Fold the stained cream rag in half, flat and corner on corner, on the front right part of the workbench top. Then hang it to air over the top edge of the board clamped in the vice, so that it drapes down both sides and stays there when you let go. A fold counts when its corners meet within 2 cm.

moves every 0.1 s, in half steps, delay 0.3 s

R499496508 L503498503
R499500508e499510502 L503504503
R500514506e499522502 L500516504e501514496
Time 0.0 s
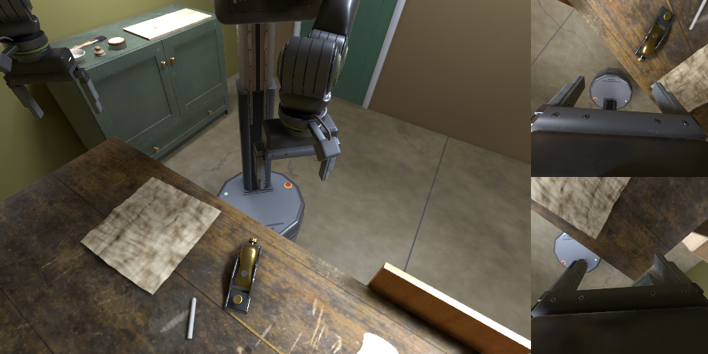C548 R392589374500600500402500481110e360498431 L513595333500600500402500480110e532564400

R500530506e499538502 L500534504e500530496
R500542506e489578513 L501546503e501538498
R500548506e479618522 L503550503e501540498
R500544506e486600516 L501544503e501538498
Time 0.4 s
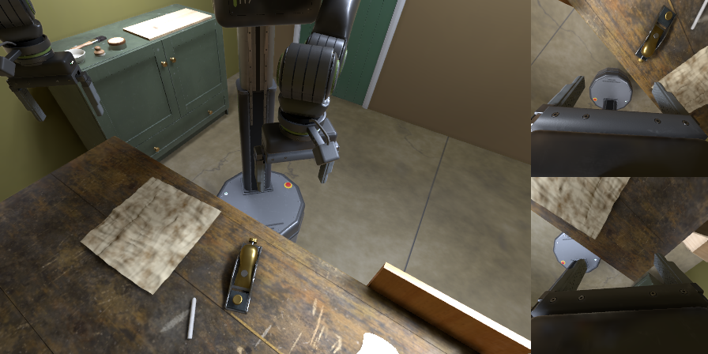C548 R392592375500600500402500480110e360500431 L513598333500600500402500480110e532566400

R500538506e495566507 L500540504e501536496
R500530506e507514494 L503532503e502534494
R502514505e518464479 L505518504e501522492
R502500505
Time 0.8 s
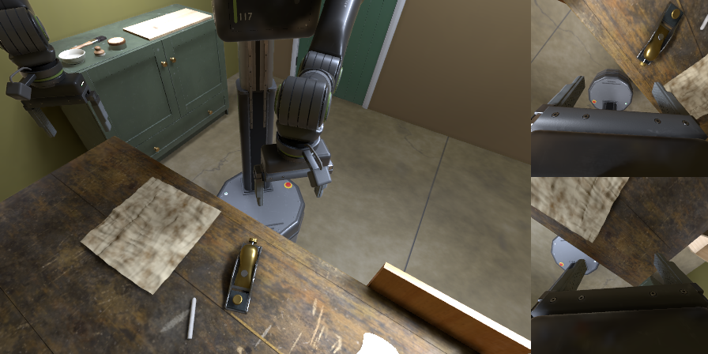C548 R391601375500600500402501481110e358519434 L513608333500600500402500480110e532575401

hold
hold
hold
R499498508500502500460e493516508 L502498501497500501500
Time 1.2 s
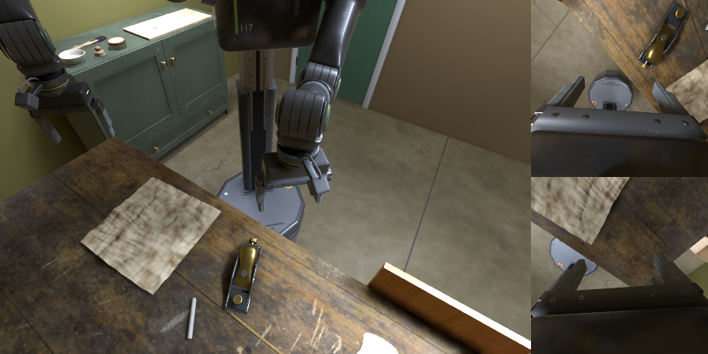C548 R392606374500600501402500480110e360516431 L513612333500600500402500480110e532581400

R507508511500514500460e478580524 L514492490489504502500
R514520514500528500460 L527486480479508505500
R520532516498538499500 L536478473467512507500
R527544519497550501460 L549468465454516509500
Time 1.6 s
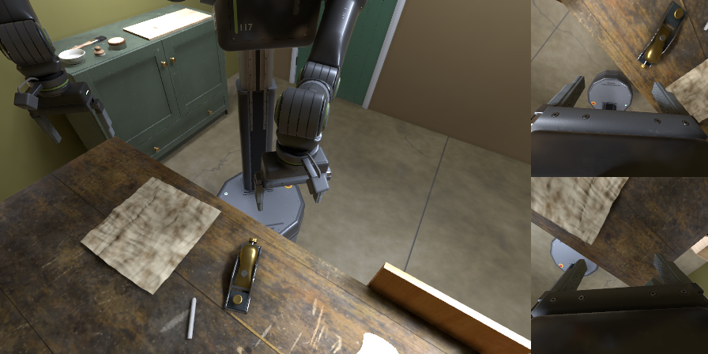C548 R392607375500600500402500482110e360517431 L513612333500600498402499481110e532581400

R533552521499558502460 L559462462446518508500
R534554519500560500460 L556462470442520506500
R534554519500560500462 L549464478440520506500
R534554519498560499500 L542464486440518506500
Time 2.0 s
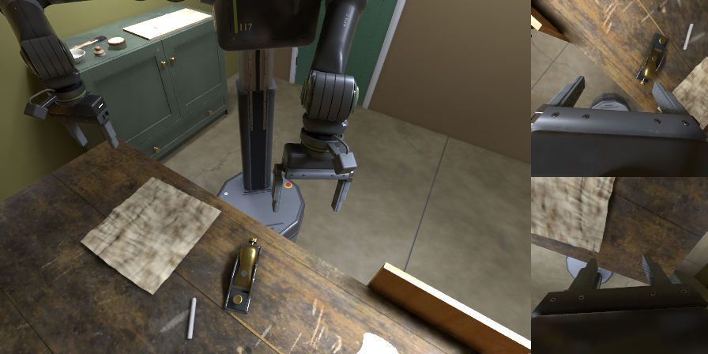C548 R397615377500600500401500516065e356543437 L522606325492595471401490493110e536588404

R532556518498562499500 L534462494440518506500
R531554520500562500500 L530460500439518503500
R534554519500560500500 L528456506439516503500
R534554517498560499500 L530452511440516506500
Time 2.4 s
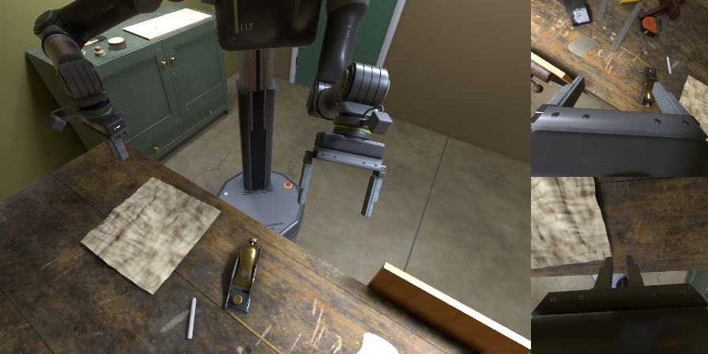C548 R403626380500600499415501553020e362571442 L532599321483576438401487511110e542601414

R530550516498554499500 L531452514445516505500
R524540515500546500500 L529458513452512502500
R517528511500532500500 L524470511465506502500
R507512505500514500500 L510486508
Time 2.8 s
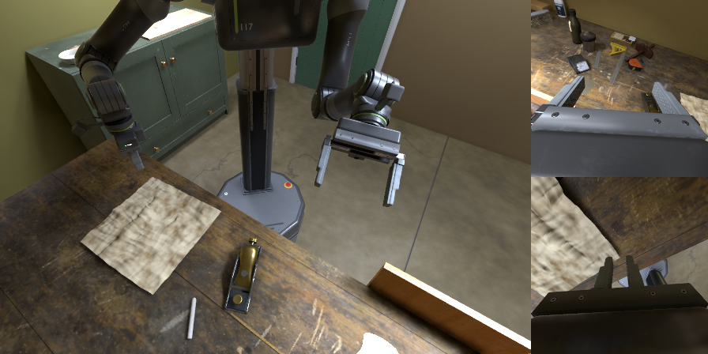C548 R411640384501600498453502588020e374592448 L539588322470536412405494530110e549611427

hold
R499498502 L499498502500500500500
hold
hold
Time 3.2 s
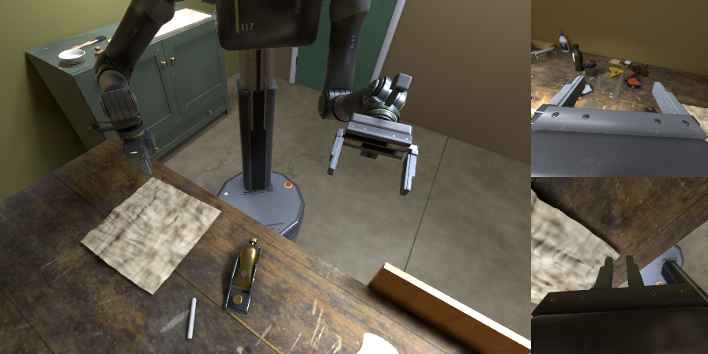C548 R414645386500600499472501596020e381600452 L542583323466517408406500535110e555616434

hold
R505496504 L505498504
hold
hold
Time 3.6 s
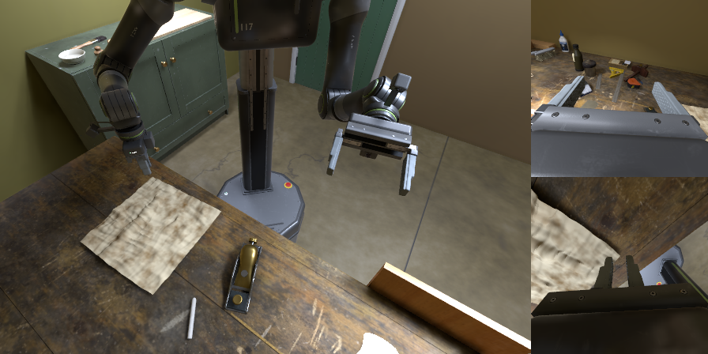C548 R414645386500600499471501596020e381600452 L542583323466517408406500535110e555616434

R502518501
R503536499
R504536500
R503530499497500501500
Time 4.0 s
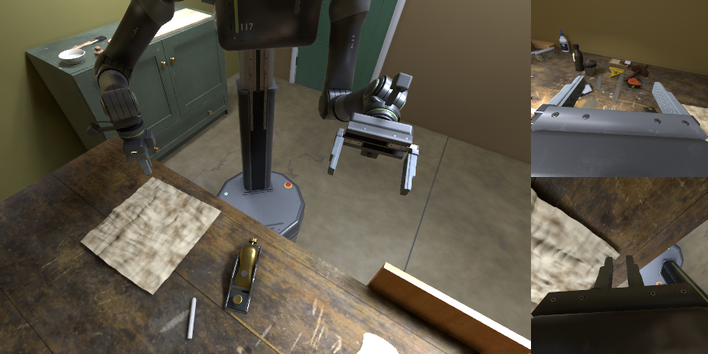C548 R414646386500600499471501596020e381600452 L543583323466518408406500535110e555616434

R502524501
R501520503
R501510503
hold
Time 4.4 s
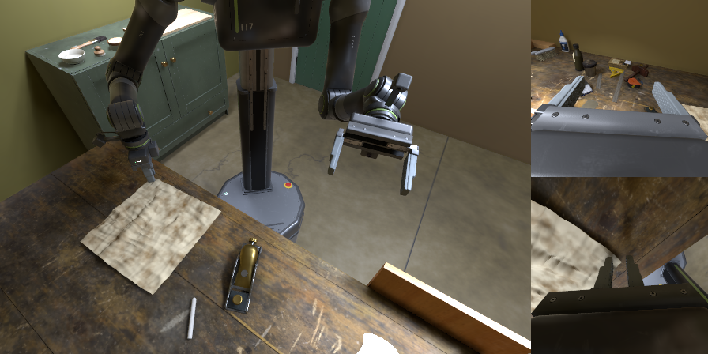C548 R415654386500600498471502596020e387605454 L543583323466518408406500535110e555616434

L501500503
hold
R501504503502500501495
hold
hold
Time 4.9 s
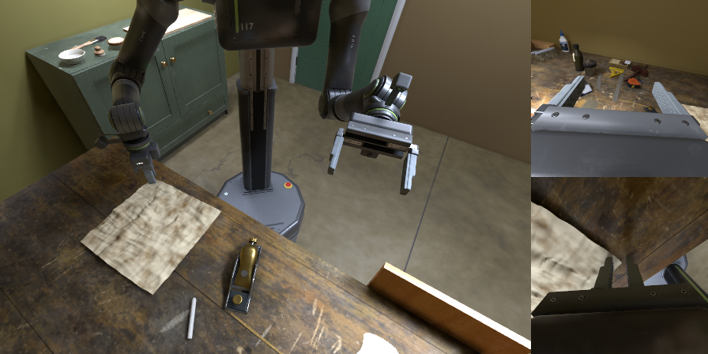C548 R415655386500600497471502596020e388606455 L543583324466518408406500535110e555615434

R501504503500500500495
R500504504500500500495
R498504506502500501497
R498504506502502501497
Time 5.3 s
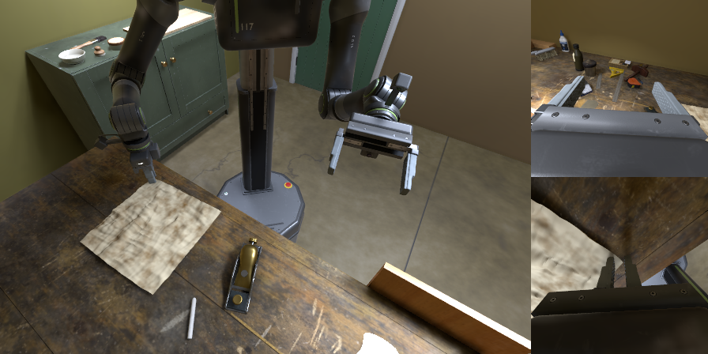C548 R415655385500600498471502596013e389606455 L543583324466518408406500535110e555616434

hold
R500504504502500501497
hold
hold
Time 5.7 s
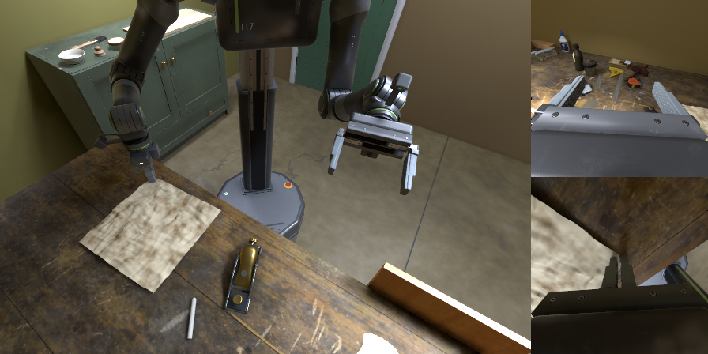C548 R415655385500600497471503596005e389606455 L543583324466518408406500535110e555616434

R501496496
R505484487
R508472478500500500505
R509464476
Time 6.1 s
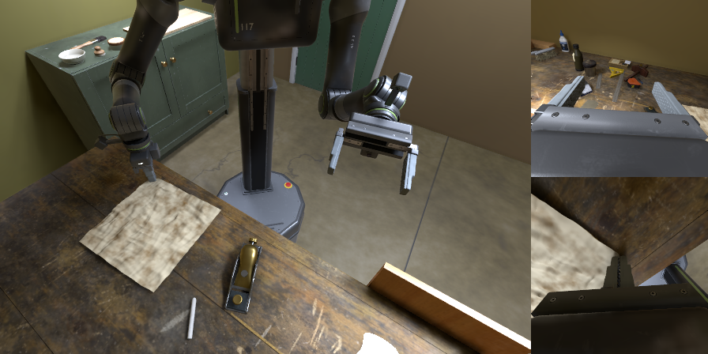C548 R415655385500600498471502596002e389606455 L543583324466518408406500535110e555616434

R508468479
R507478486
R505488493
hold
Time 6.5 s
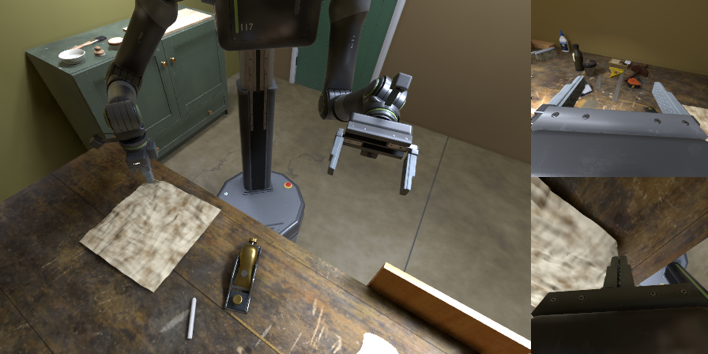C548 R416650381500600498471502596002e388606449 L543583323466518408406500535110e555616434

hold
hold
hold
hold
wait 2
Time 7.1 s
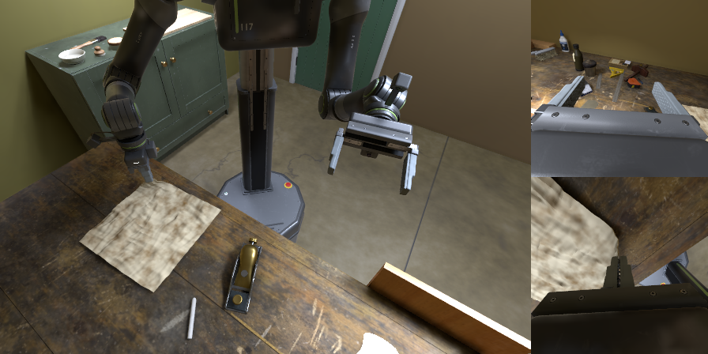C548 R417647378500600498471502596002e388606445 L543583323466518408406500535110e555616434

R499500502
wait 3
R506488483500496500500
R511476464502490501500
R518470447501482503500
R523470438499476504500
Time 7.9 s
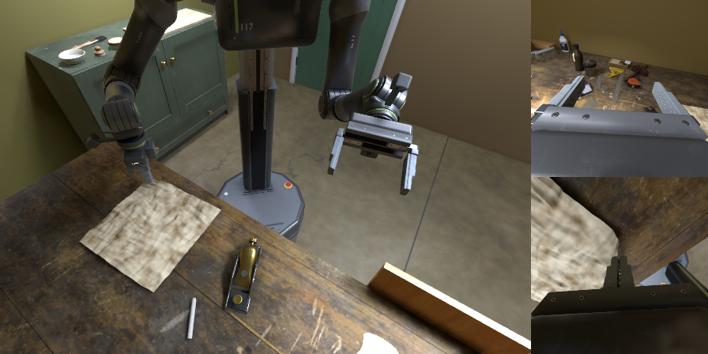C548 R417648378500600498471502596002e388606445 L543583323466518408406500535110e555616434

R528474436496472505500
R531478439492468505500
R533484446490468505500
R536488456492468505500
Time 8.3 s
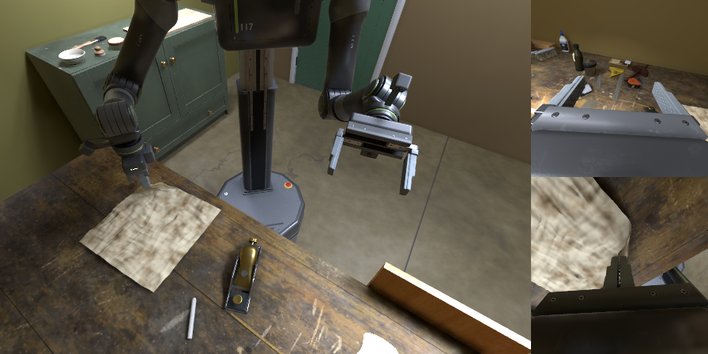C548 R420642367499600498459501591002e393608433 L543583323466518408406500535110e555616434

R534492466493468506500
R531496475496468505500
R532498482496466505500
R534500483495466507500
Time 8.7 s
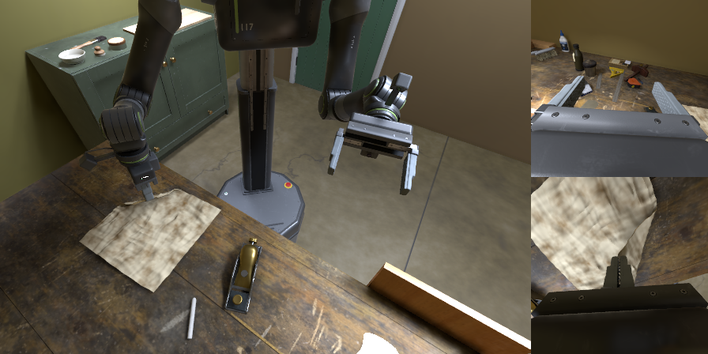C548 R427639354496600492438504578002e404611422 L543583324466518408406500535110e555616434

R535502485495466507500
R536502490495466507500
R535502492495466507500
R536504494498466506500
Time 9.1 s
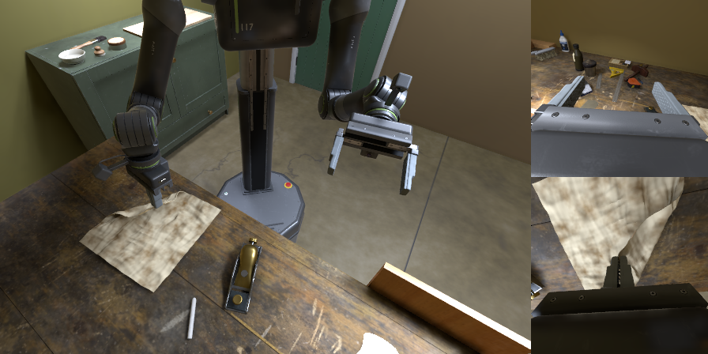C548 R434639349495599488420503560002e414614419 L543583323466518408406500535110e555616434

R539508499502466507500
R541510505505466508500
R541512509505466508500
R540514513505466508500
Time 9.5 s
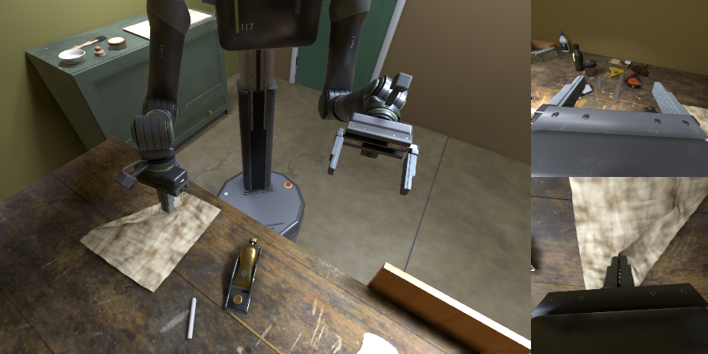C548 R442640347494598484407500537002e424617418 L543583324466518408406500535110e555616434

R539514515507468509500
R541516517507468509500
R540518519507468509500
R541520522508472507500
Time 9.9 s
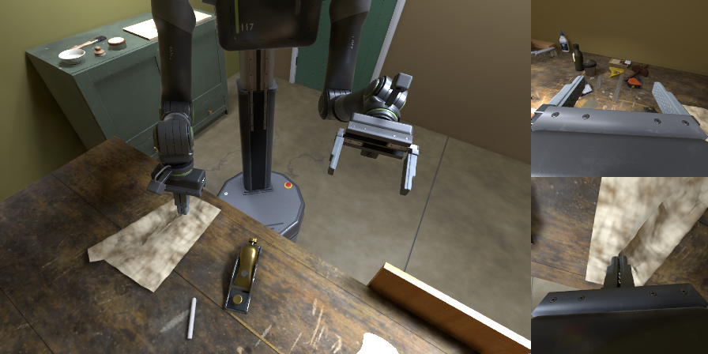C548 R449643347492599486401494515002e435619419 L543583323466518408406500535110e555616434

R548522526510476508500
R553526530510478508500
R545524528508482507500
R533518521507486505500
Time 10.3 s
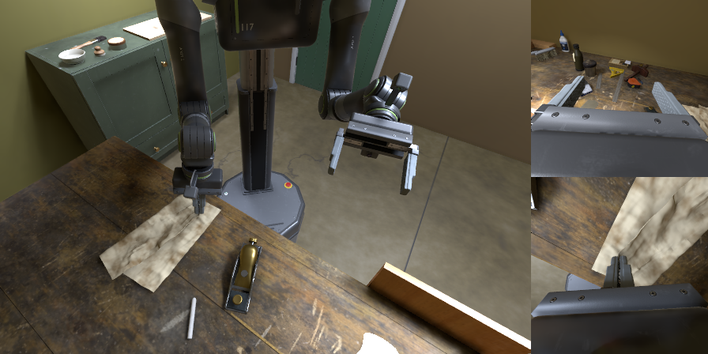C548 R459647352488599490402487487002e448620423 L543583324466518408406500535110e555616434

R517510513
R504502506502498501500
R499498502
hold
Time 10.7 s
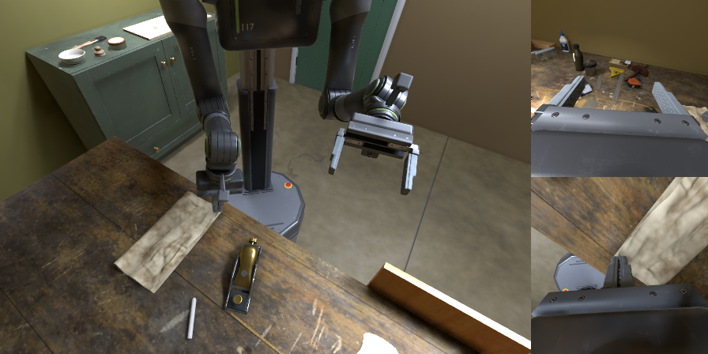C548 R469652356484599494405483474002e460620428 L543583324466518408406500535110e555616434

hold
hold
R499498502500500500526
hold
hold
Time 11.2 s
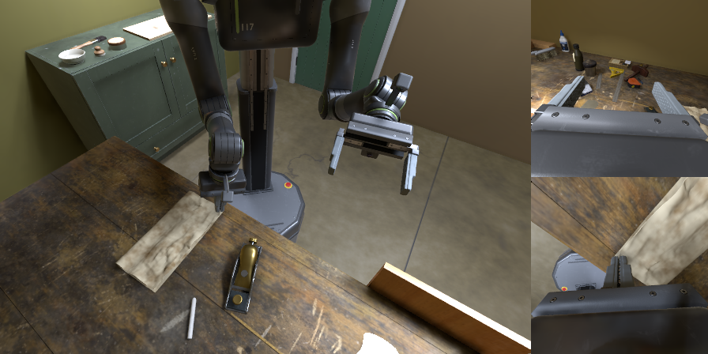C548 R470653357484599495406483472002e461620428 L543583324466518408406500535110e555616434

hold
hold
hold
R501488503496500499500
R505468504491500495500
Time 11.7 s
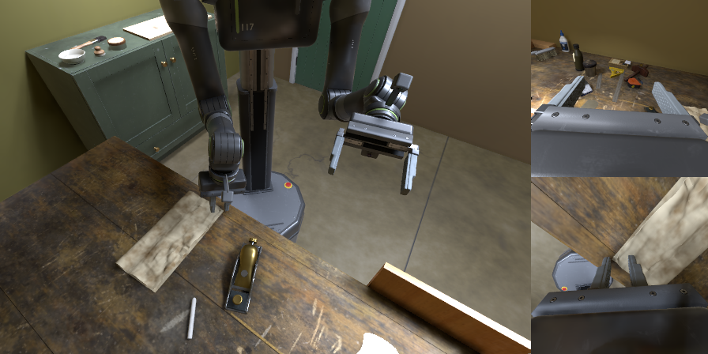C548 R470653357484599495406483472028e461620428 L543583324466518408406500535110e555616434

R504462506488512491500
R499472508491534490500
R493486508493550489500
R488494508493560489500
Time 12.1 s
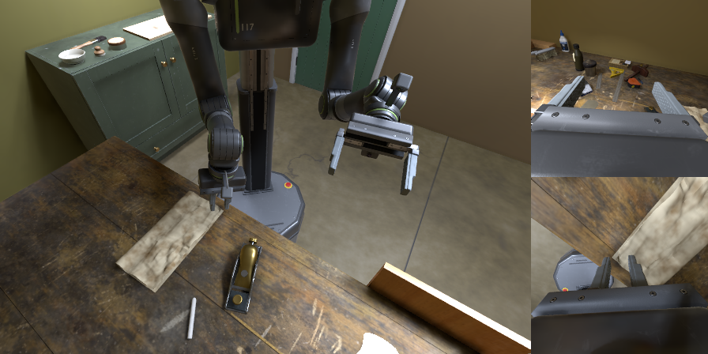C548 R470650357485599492405484472028e462620429 L543583323466518408406500535110e555616434

R486498508496564488500
R488500508496562488500
R488498508496562488500
R488498510494564487500
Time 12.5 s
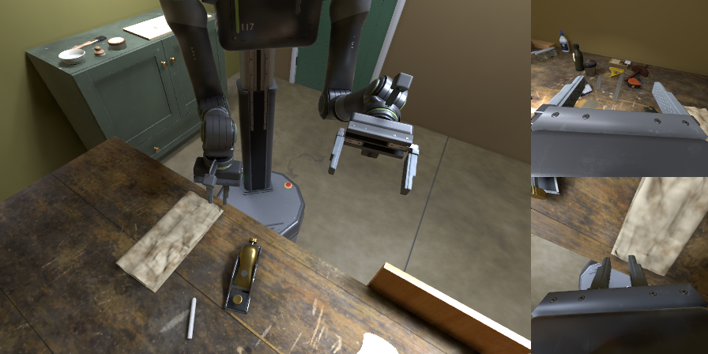C548 R469646359490599490401491507028e459621430 L543583324466518408406500535110e555616434

R486498508494564487500
R486498508496562488500
R488498508496562488500
R488500508495564490500
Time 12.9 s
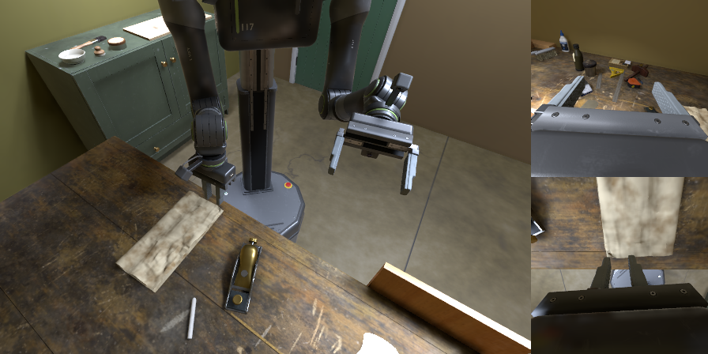C548 R466646360495599490415501553028e454622430 L543583323466518408406500535110e555616434

R487498506495564490500
R487498506494564487500
R486498508494562487500
R486498508496562488500
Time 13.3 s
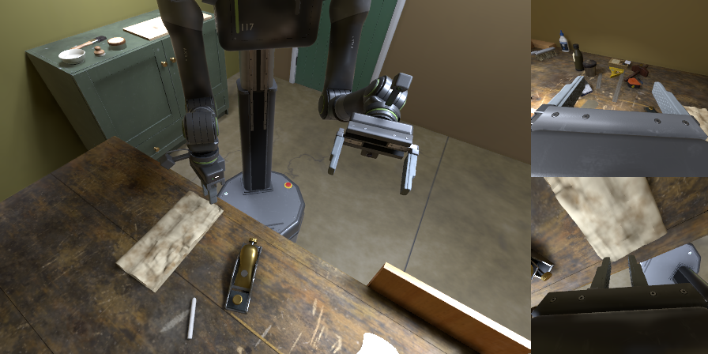C548 R464646362498599489450509586028e449623432 L543583323466518408406500535110e555616434

R489498507496564488500
R487498506495564490500
R489498507495560490500
R489498507495552490500
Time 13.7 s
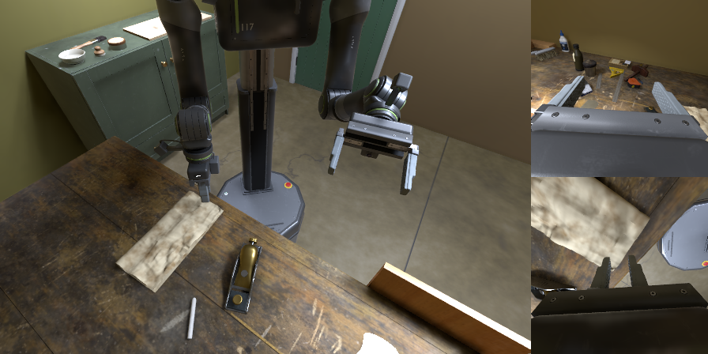C548 R461646363501599485497515599028e444624435 L543583324466518408406500535110e555616434

R492498505496538492500
hold
hold
hold
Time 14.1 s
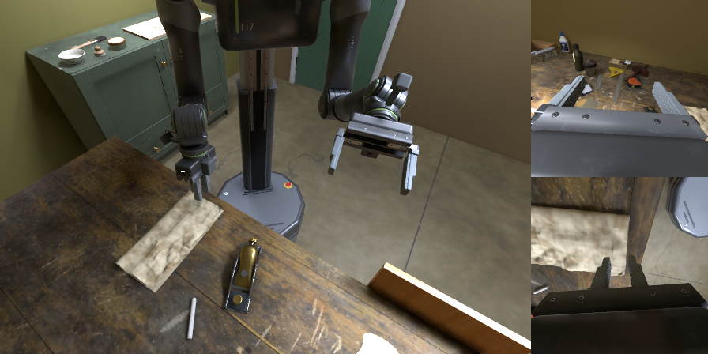C548 R458645364502598481541516590028e442624438 L543583324466518408406500535110e555616434

R501516503509500505500
R501534503518500509500
R502534501518500509500
R502528501512500507500
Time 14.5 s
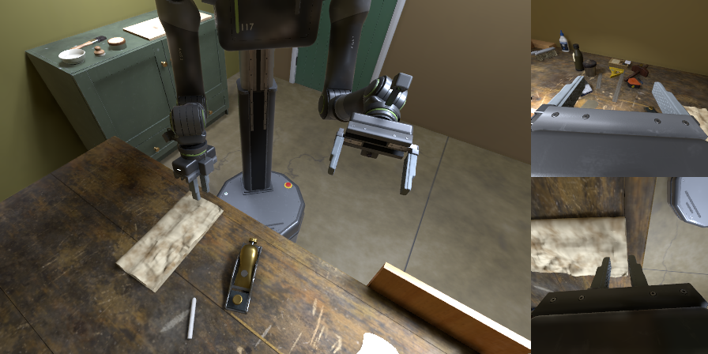C548 R458645364502598481548516586028e441624438 L543583323466518408406500535110e555616434

R502522501506500502500
R501518503
R499510504
hold
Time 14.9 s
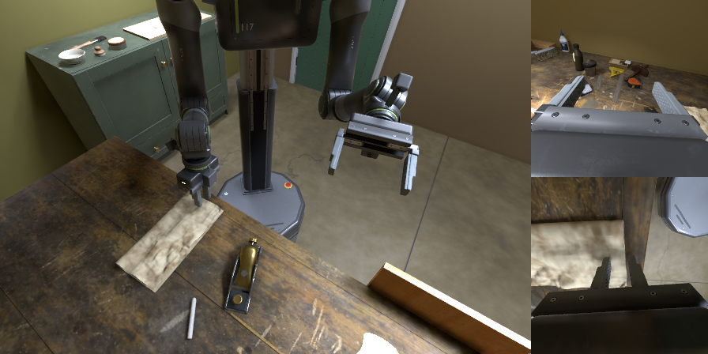C548 R458652364496600492548509587028e444623434 L543583323466518408406500535110e555616434

hold
R499504502500500500495
hold
hold
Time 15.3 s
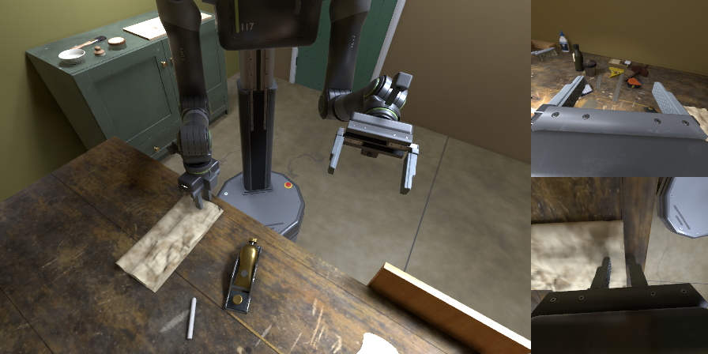C548 R458655363496600493548508588027e444623435 L543583324466518408406500535110e555616434

hold
R497504501499500502495
hold
R498502499497500501495
hold
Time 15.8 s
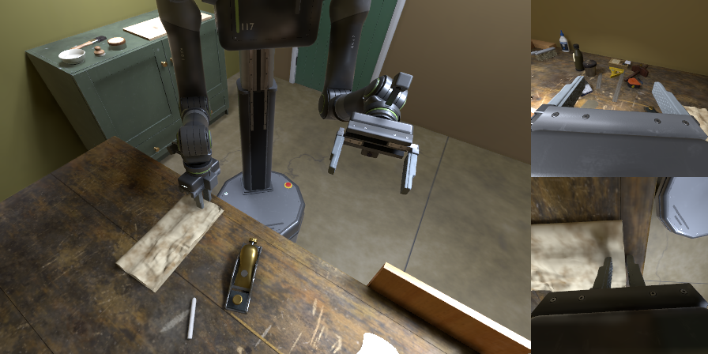C548 R458655364496600494548507588023e444624435 L543583324466517408406500535110e555616434

R498502499500500500496
hold
R499504502500500500497
hold
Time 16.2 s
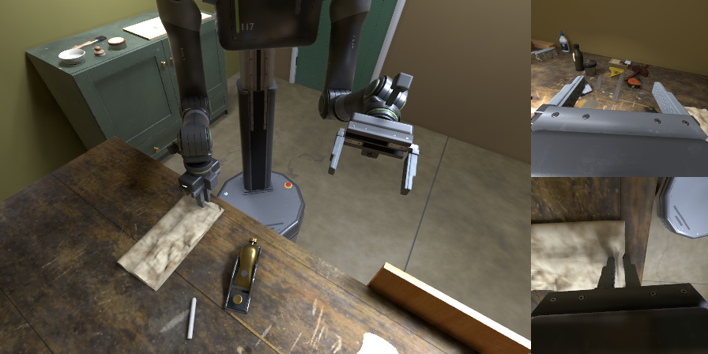C548 R458655364496600493547508588014e444624435 L543583324466518408406500535110e555616434

R497506503500500500497
hold
R499504504
R496488499494500498500
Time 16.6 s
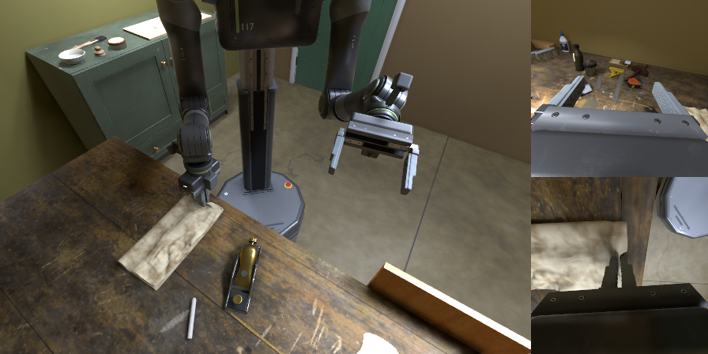C548 R458655363496600493547508588006e444623435 L543583324466517408406500535110e555616434

R493470495487500495500
R493450491481500493505
R493438489478500490500
R495448492482500491500
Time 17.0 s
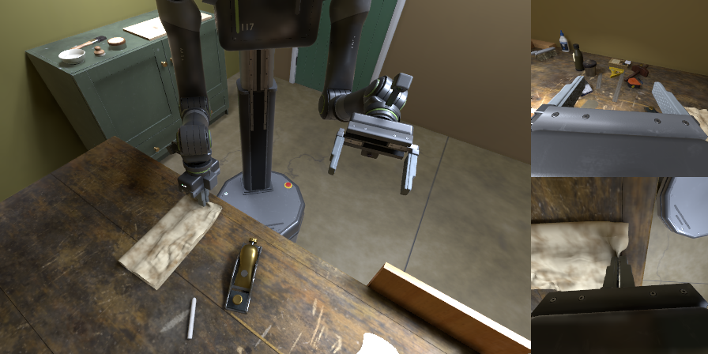C548 R458654363497600491547509588002e443624435 L543583323466518408406500535110e555616434

R496464494487500495500
R499480497493500497500
hold
hold
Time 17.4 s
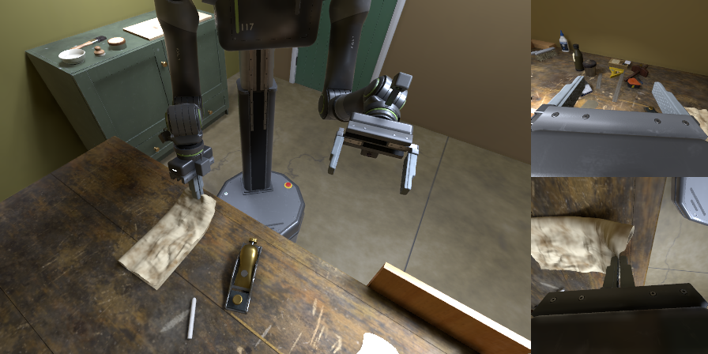C548 R456644361502598478548518586002e438624436 L543583324466517408406500535110e555616434

hold
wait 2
R496478492503494493490 L499500502500502500460
R491456484504490484500 L501500503500502500460
R486436475506484477500 L499498502500500500460
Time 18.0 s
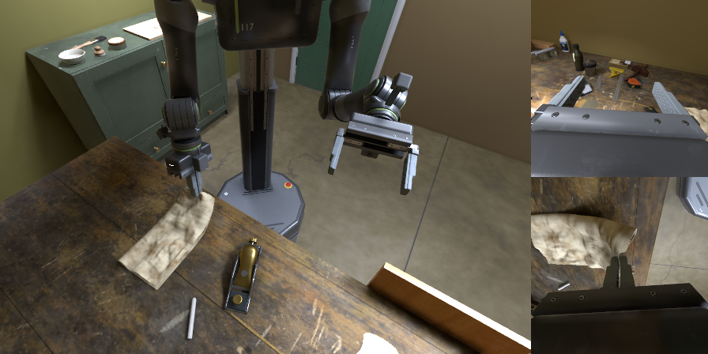C548 R456640360504597474549521585003e436623436 L543583324466518408406500535110e555616434

R484424473510480474500
R485416471510480472500
R488412470509480471500 L501498503498500499460
R491410467502476477500
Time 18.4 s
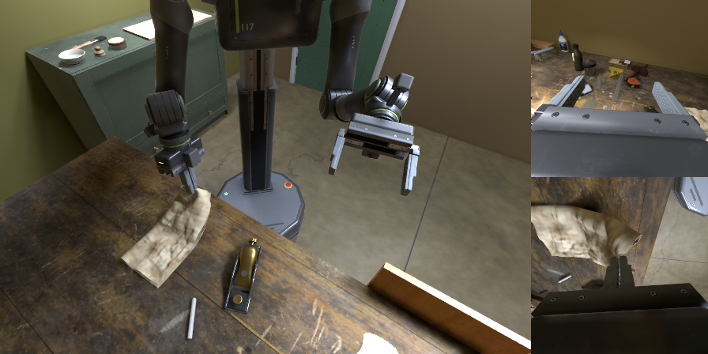C548 R454632357516596478544513589002e422619426 L543583323465518408407500536110e556616434

R496410460495470485500
R500410453488468493500
R506412449482468496500
R516422452482470497500
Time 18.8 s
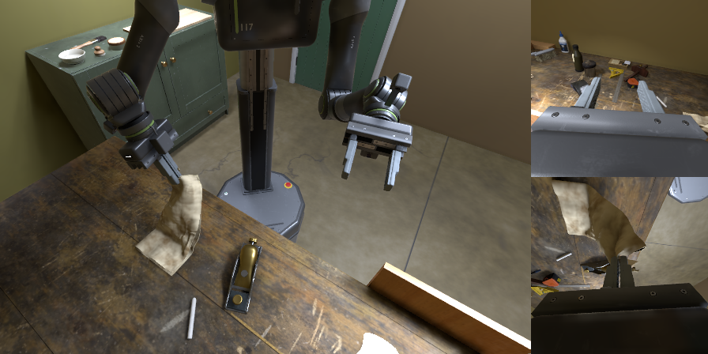C548 R451614349537592487531501595002e400602410 L542583323465517408407501535056e555616434

R524434458481472499500
R537448465478474502500
R546460468473474505500
R555468472473476505500
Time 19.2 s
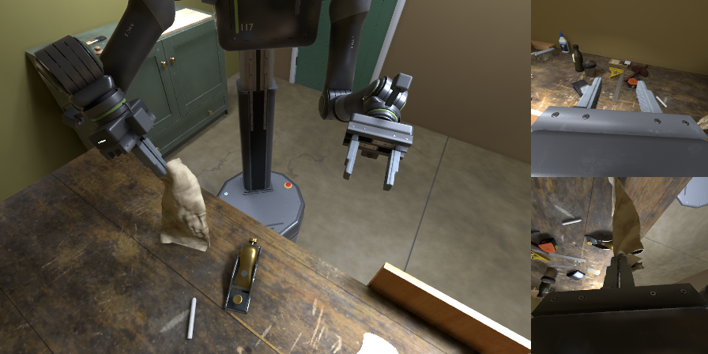C548 R452595338544589487507511599002e398590395 L543583323465517408406500535056e556616434

R561472474473476505500
R564472472473476505500
R564472472472476507500
R563476474470476506500
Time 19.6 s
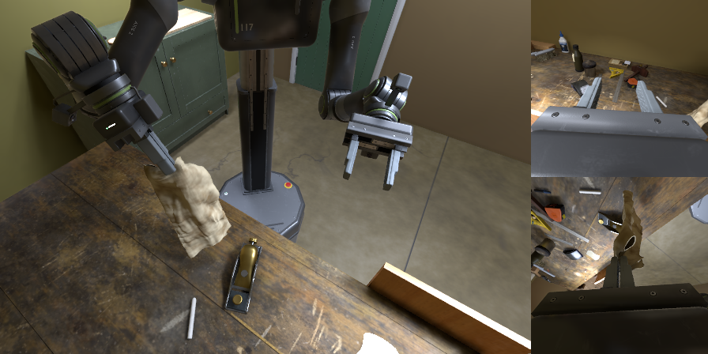C548 R461586330545587479488529595002e409588386 L543583323465517408406500535056e555616434

R563478474471478504500
R564480472473478505500
R566484471474476505500
R574488468483474506500
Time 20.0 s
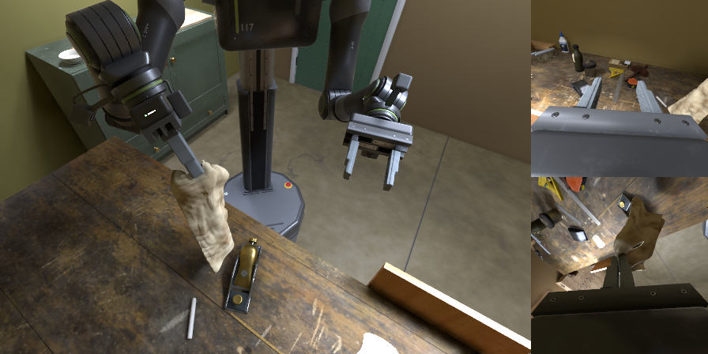C548 R475580323546584470469547583002e424589381 L543583323465517408406500535056e555616434

R583490467490472509500
R590496463494470511500
R594504460496468511500
R594506458495468513500
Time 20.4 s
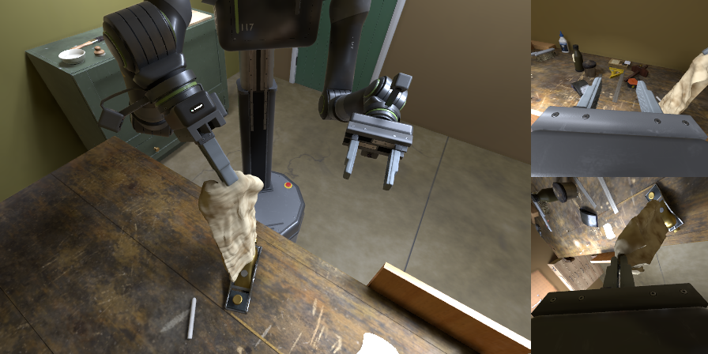C548 R490577316549580464453559566002e440588378 L543583323465517408406500535056e555616434

R592508460493470512500
R589508461494470511500
R582508462497472509500
R564506471497478507500
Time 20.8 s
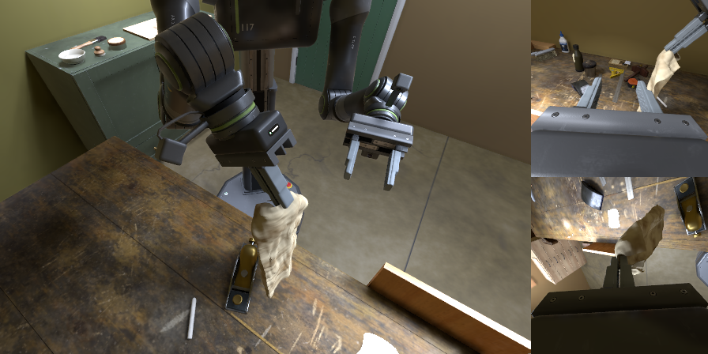C548 R510578306549583474433555550002e458578372 L543583323465517408406500535056e555616434

R543502482496486505500
R517500494497494503500
R502498501
hold
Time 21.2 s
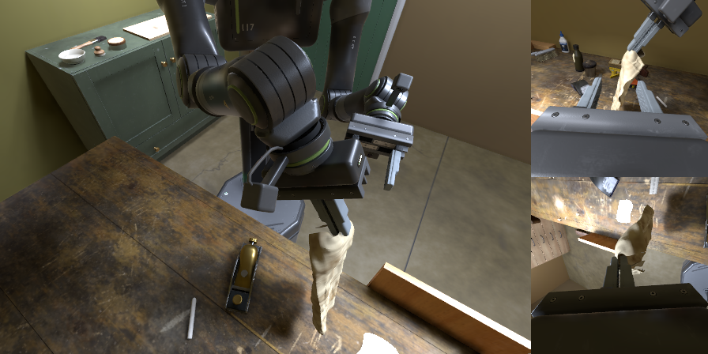C548 R527580298547586481421551535002e472562368 L543583323465517408406500535056e555616434

hold
hold
hold
R496498505 L497498503
